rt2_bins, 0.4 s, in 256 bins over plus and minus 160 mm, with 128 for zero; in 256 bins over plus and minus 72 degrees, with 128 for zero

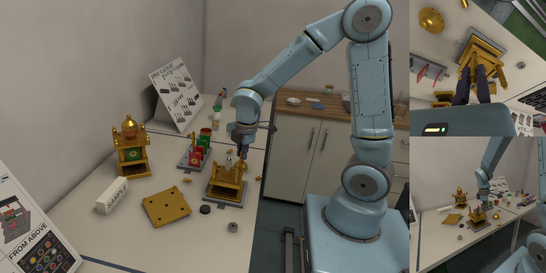R 410 -36 136, -1 -1 -100, -70 72 0, 12. Base. Camera 347 725 590, 22 -86 -46, -96 -26 3

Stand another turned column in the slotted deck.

0 129 128 126 128 127 128 255 128 128 128
